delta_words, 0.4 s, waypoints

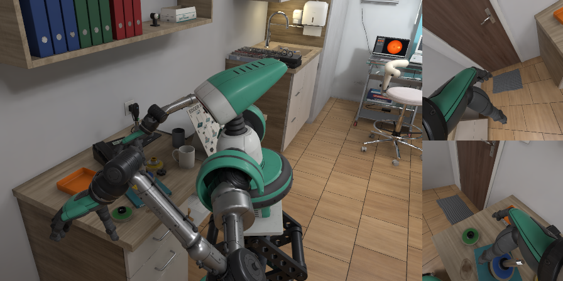R -299 707 1163, 0 94 -35, -100 -1 -1, 96, tips 15 -12 123, 24 106 124, 6 106 125, -10 40 66, -21 39 60. L -257 541 586, 0 100 0, 99 0 -15, 96, tips 15 12 123, 21 -106 124, 4 -106 125, -13 -107 122, -28 -104 102. Base. Camera 914, 1 46 89, 100 -3 0

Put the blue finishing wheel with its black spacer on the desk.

R right 29 down 14 away 73 ccw 10t500499500i500500500m500500500r500500500l500500500 L right 0 tipaway 0 B500500500
